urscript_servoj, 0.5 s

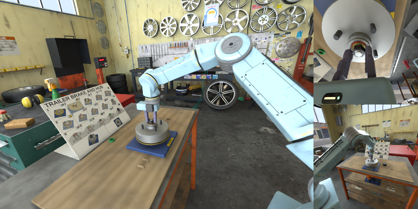R joints 23 49 48 80 -60 81 -114, 651 33 137, 0 0 -100, -86 -50 0, 31. Torso joints 502. Base. Camera 137 382 451, 76 -55 -36, -61 -79 -8
servoj([0.4015, 0.8540, 0.8448, 1.3889, -1.0558, 1.4084, -1.9845])
rq_move(144)
set_torso([0.502])
set_base([0.000, 0.000, 0.0000])

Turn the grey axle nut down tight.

servoj([0.4144, 0.8866, 0.8860, 1.3581, -1.1045, 1.4473, -2.3508])
rq_move(218)
set_torso([0.504])
set_base([0.000, 0.000, 0.0002])
